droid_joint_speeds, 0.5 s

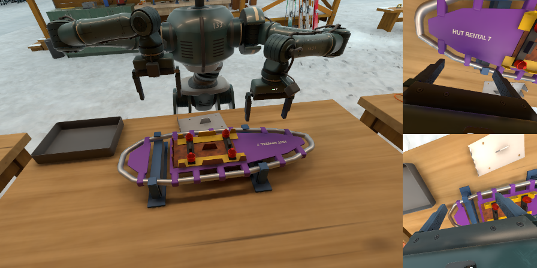R joints 107 45 -88 115 -73 98 -109, 387 -158 203, 0 0 -100, 0 100 0, 110. L joints 91 43 -82 104 93 -98 61, 452 177 134, 0 0 -100, 0 -100 0, 110. Torso joints 340. Base. Camera 965 -48 501, -77 2 -64, 6 100 -4

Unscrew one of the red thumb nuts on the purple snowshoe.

[0.00, 0.00, 0.00, 0.00, 0.00, 0.00, 0.00, 0.00, 0.00, 0.00, 0.00, 0.00, 0.00, 0.00, 0.00, 0.00, 0.000, 0.091, -0.031, 0.080]
